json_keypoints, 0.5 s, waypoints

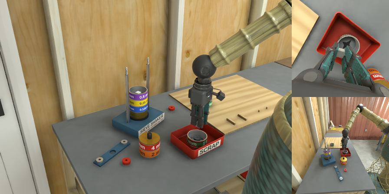R 662 -187 95, 0 0 -100, -41 91 0, 20. Camera -89 432 718, 78 -40 -48, -46 -89 0
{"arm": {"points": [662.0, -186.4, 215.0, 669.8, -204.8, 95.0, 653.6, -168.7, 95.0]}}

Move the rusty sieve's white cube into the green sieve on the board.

{"arm": {"points": [742.6, -260.0, 214.5, 759.2, -267.5, 94.6, 726.6, -253.2, 94.5]}}
